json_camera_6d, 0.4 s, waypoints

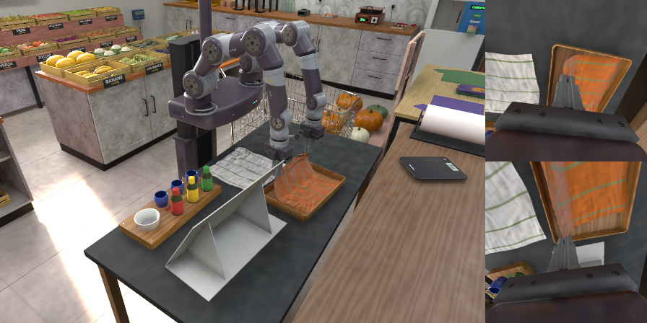R 132 42 1250, -1 85 53, 76 35 -55, 2. L 287 -52 1404, -3 84 54, 76 37 -53, 2. Base. Camera 836, 2 -84 -54
{"right": {"position": [0.132, 0.042, 1.250], "rotation": [0.653, -0.400, 0.643, 0.758, 0.354, -0.548], "gripper": 0.002}, "left": {"position": [0.287, -0.052, 1.404], "rotation": [0.648, -0.399, 0.648, 0.761, 0.369, -0.533], "gripper": 0.002}, "base": [0.000, 0.000, 0.000]}

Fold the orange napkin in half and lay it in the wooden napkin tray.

{"right": {"position": [0.157, 0.060, 1.244], "rotation": [0.653, -0.400, 0.643, 0.757, 0.356, -0.547], "gripper": 0.000}, "left": {"position": [0.311, -0.035, 1.398], "rotation": [0.648, -0.400, 0.648, 0.761, 0.369, -0.534], "gripper": 0.000}, "base": [0.000, 0.000, 0.000]}
